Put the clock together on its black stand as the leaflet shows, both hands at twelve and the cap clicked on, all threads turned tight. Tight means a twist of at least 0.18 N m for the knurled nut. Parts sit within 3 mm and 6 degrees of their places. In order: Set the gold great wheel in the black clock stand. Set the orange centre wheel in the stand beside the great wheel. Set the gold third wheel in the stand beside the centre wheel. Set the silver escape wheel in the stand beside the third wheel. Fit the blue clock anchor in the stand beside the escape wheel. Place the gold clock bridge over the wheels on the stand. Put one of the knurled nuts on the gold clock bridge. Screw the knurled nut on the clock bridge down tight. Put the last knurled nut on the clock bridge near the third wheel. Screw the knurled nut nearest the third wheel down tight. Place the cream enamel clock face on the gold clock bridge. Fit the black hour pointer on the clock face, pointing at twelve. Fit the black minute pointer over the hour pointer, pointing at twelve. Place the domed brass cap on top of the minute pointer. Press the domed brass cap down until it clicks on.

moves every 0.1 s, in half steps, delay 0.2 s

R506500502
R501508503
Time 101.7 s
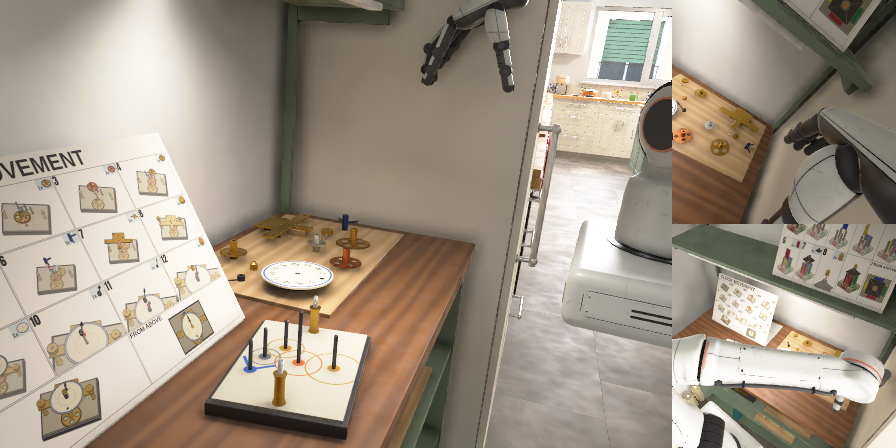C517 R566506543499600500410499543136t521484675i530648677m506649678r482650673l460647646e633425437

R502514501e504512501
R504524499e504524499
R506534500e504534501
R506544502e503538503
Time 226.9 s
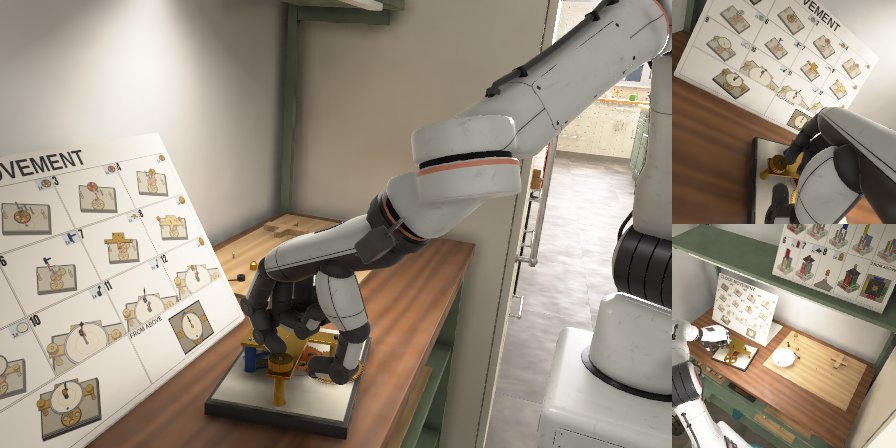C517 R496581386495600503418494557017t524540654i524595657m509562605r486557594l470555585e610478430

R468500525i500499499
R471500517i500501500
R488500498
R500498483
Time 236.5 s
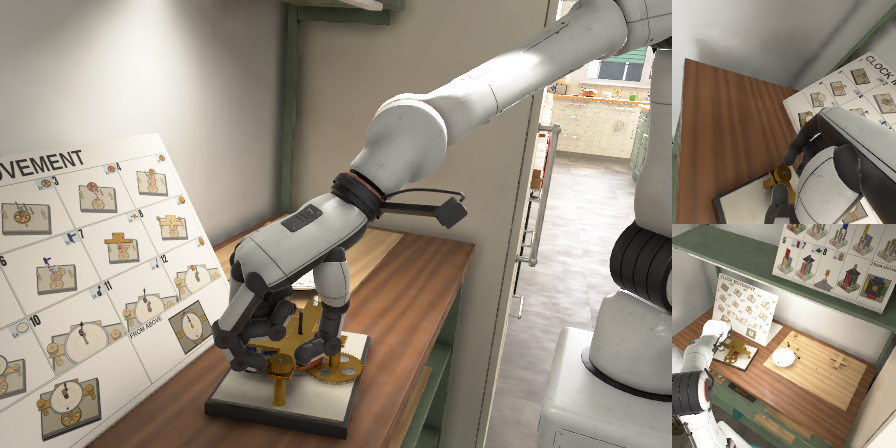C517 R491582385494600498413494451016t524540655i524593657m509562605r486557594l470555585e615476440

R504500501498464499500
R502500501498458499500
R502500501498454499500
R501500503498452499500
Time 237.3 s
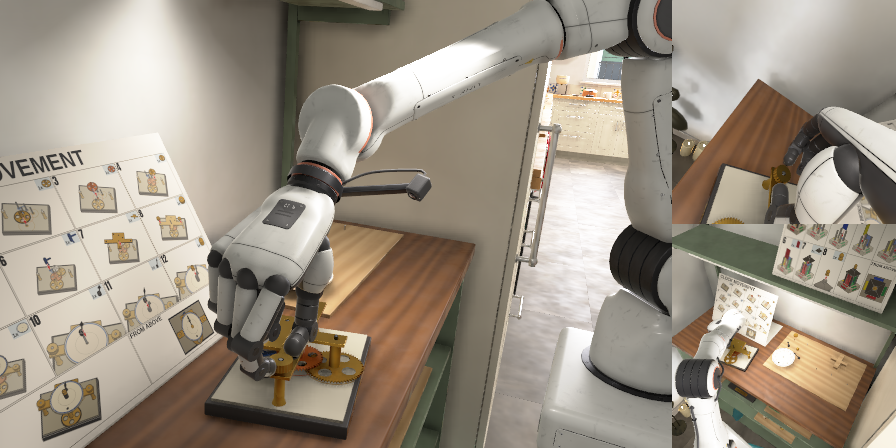C517 R490581385496600494458493409016t524540655i524593657m509562605r486557594l470555585e603479440

hold
hold
hold
hold
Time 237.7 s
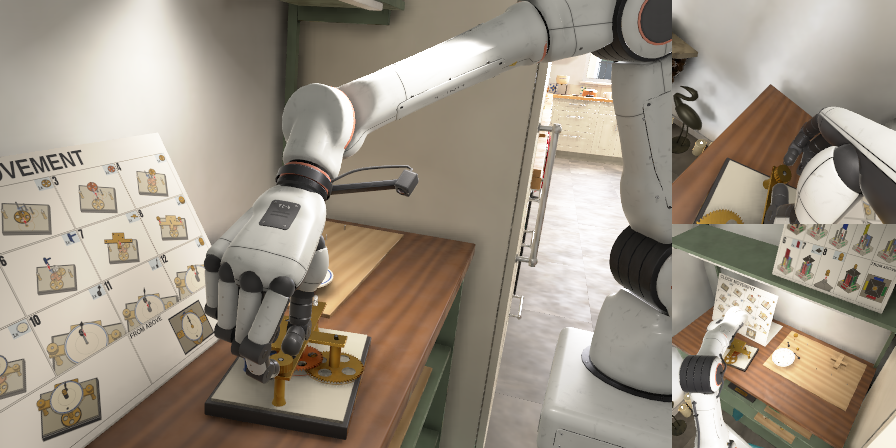C517 R490581385498600495467494406016t524540655i524593657m509562605r486557594l470555585e598481440

hold
R502502501
hold
hold
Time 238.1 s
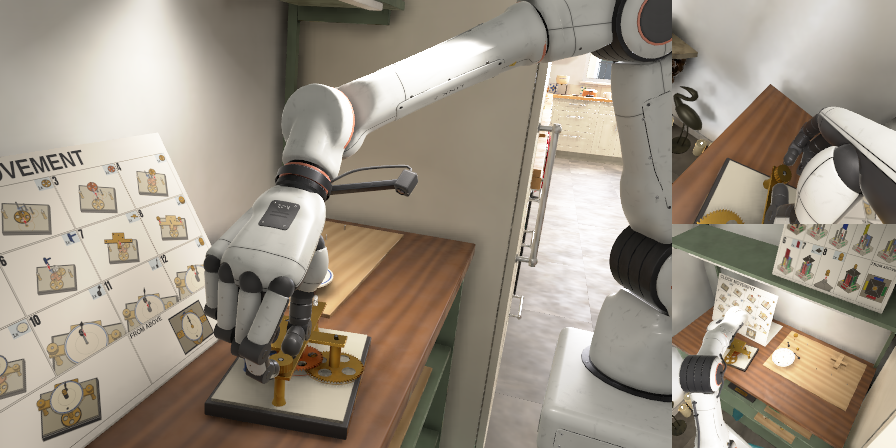C517 R490582385498600495467494406016t524540655i524593657m509562605r486557594l470555585e598481440

hold
R506498500t500505500i500494500
R507498498
Ri501494499
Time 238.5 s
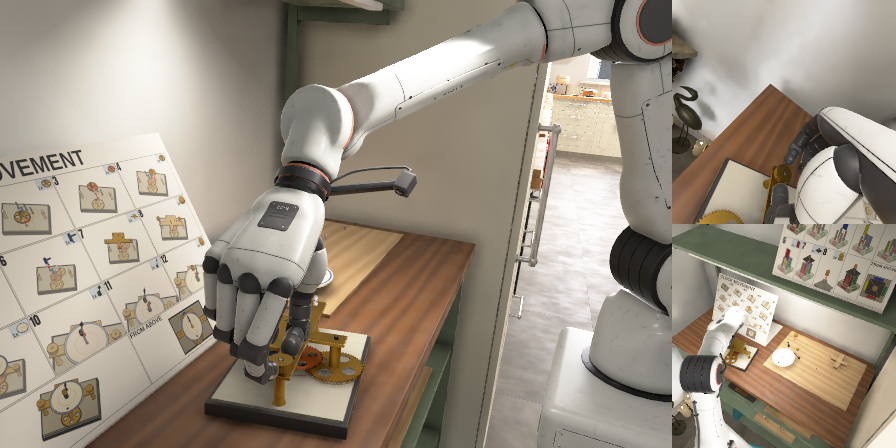C517 R490582384498600495466494406016t524540655i524593657m509562605r486557594l470555585e598481440

R504500501500504500500t500502500i500499499
R506500502500522500500t501500499i501496498r500500499
R506498502499540502500t501506497i502491496m500500496r500500496l501501497
R506498502499548502500t501511494i502485493l501501496
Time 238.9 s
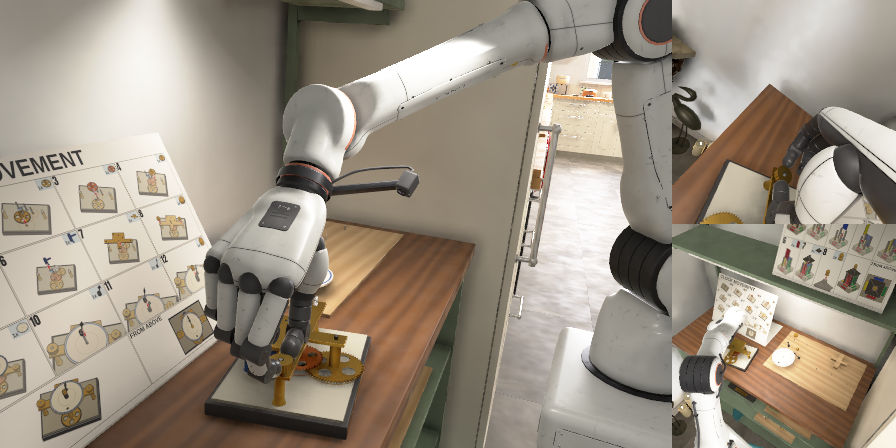C517 R490582384498600495464494407010t524545655i525589657m509562605r486557594l470555585e599481440

R505498504499550502500t501512495i502485493m500500495r500500496
R505498504499550502500t502514495i502485494m500500495r500500496l501501496
R505498504499548502500t504514495r500500496
R505500504499540502500m500500496r500501496l501501497
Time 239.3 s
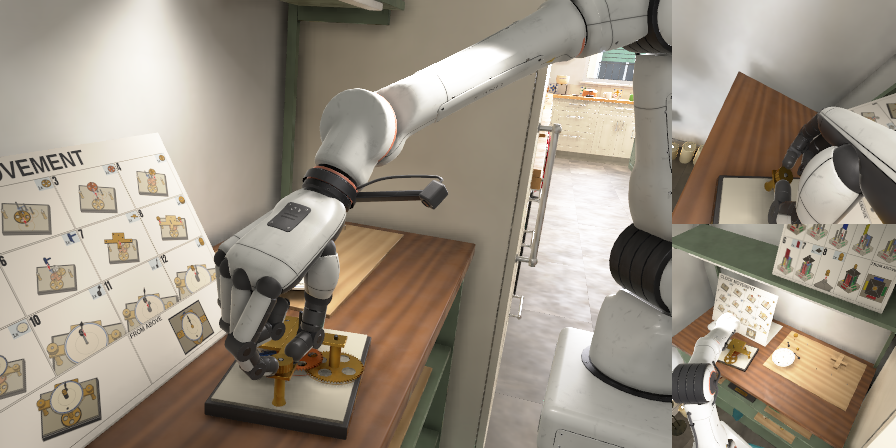C517 R491582384497600495434494425007t522546653i525586656m509562600r486557589l470556581e607478440

R505500504501532503500m500500496r500501496l500501497
R505500504502530501500
R505502504502530501500t506514494m500500496r499501496l500501497
R505502504500530500500
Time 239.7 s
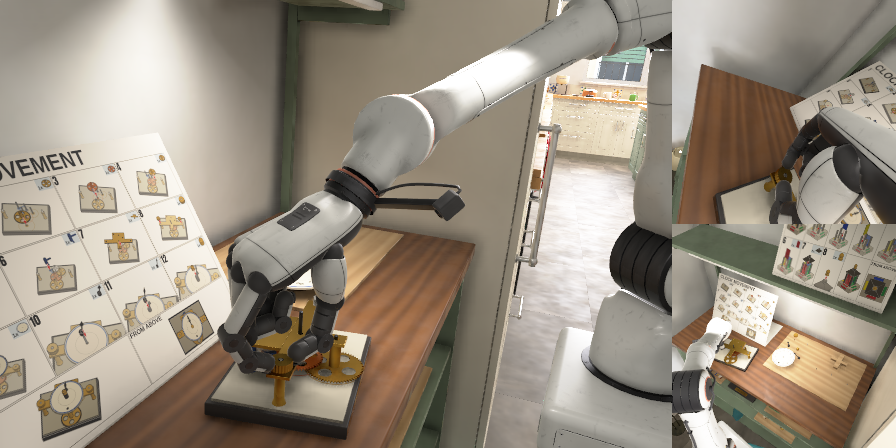C517 R491581384495600496416494447007t521546654i525586656m509562594r486558584l470558576e614476441

R505502504500530500500m500501497r499501497l500501497
R505504504502530501500
R508504503502532501500t507514494m500502498r500502498
R508504503500532500500
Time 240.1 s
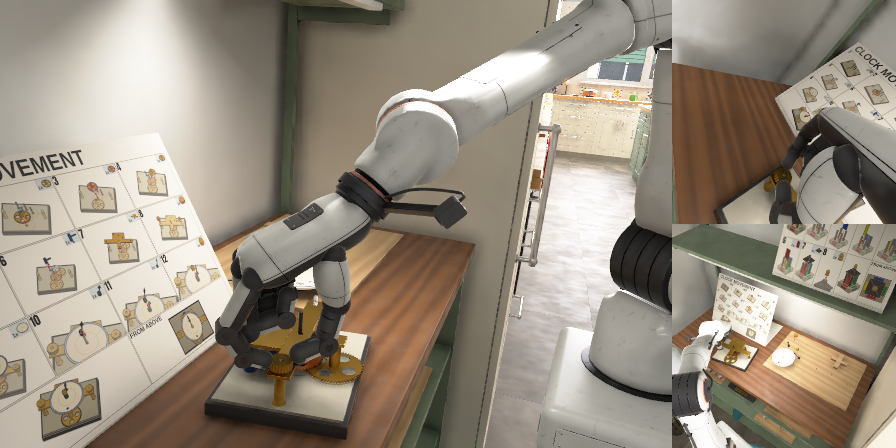C517 R491581384495600497407494464007t521546654i525586656m509562591r486558581l469559574e616476440

R508504503500532500500
R508504503502532501500
R508506503502536501500
R508506501501550498500
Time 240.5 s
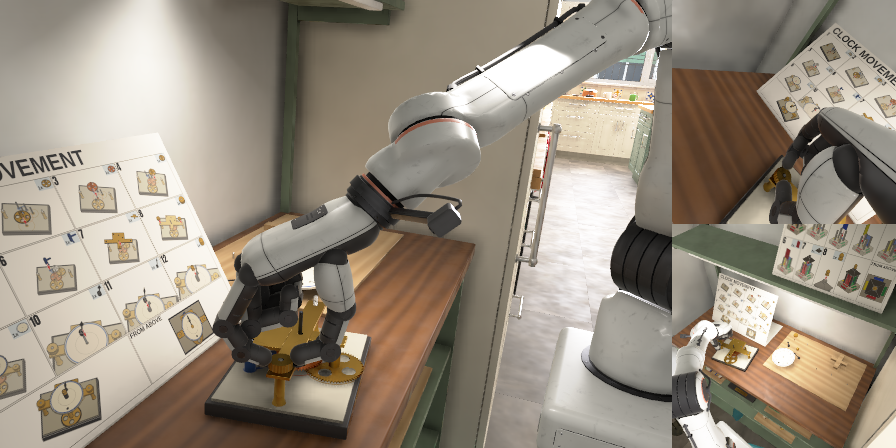C517 R491581385494600498401494489008t521546654i525586656m509564589r486560579l469559572e617476439

R508506501501568498500
R508506501503580499500
R509508499503584499500
R508508496503588499500t508514493i502487495r500501500
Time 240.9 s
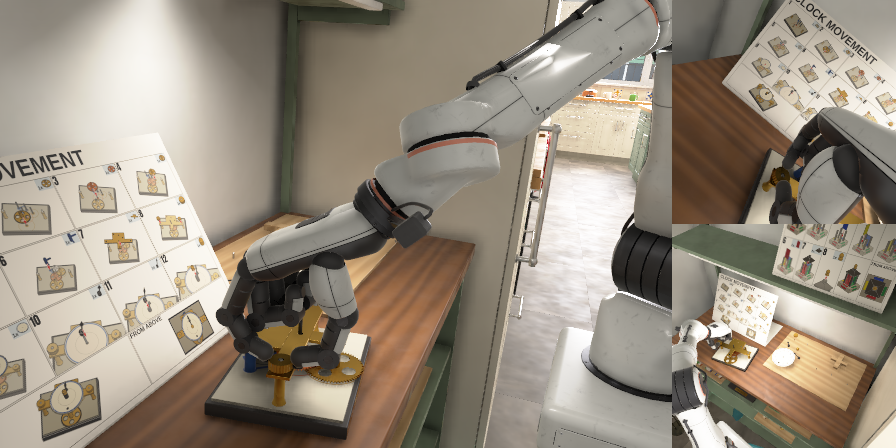C517 R491581385494600500405494529008t521546654i525585656m509564589r486560579l469559572e614477436

R508510496503590497500
R505510493501584496500t505513494i503486493
R506512496501568496500
R508512496501548496500
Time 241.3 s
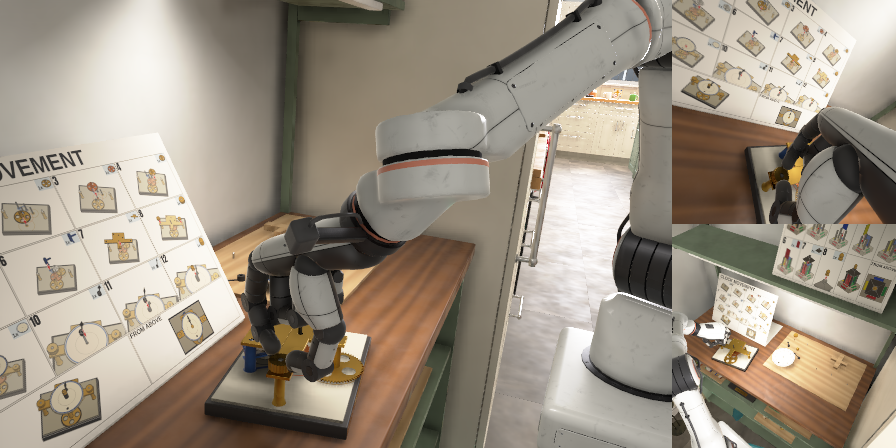C517 R491580385495600504442494581008t522546654i525586656m509564589r486561580l469559572e602482424

R507512498501526496500
hold
hold
Rt506512496i501488495
